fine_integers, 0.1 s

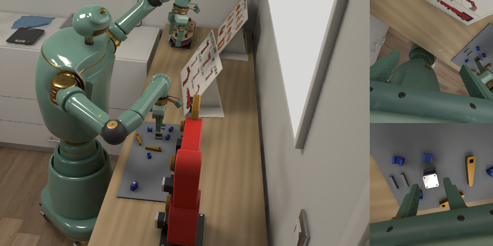R 461 -139 76, 0 0 -100, 13 -99 0, 43. L 440 176 342, -14 -2 -99, 48 -88 -5, 110. Base. Camera 808 -1513 1128, -14 80 -59, 97 21 6
46118,-13902,7625,-31319,-2111,-67,4328,44029,17636,34160,-30207,-7814,2234,11000,0,0,0

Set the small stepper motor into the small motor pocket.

46222,-13813,6972,-31321,-2109,-69,3628,44033,17648,34158,-30208,-7813,2233,11000,-14,7,-3
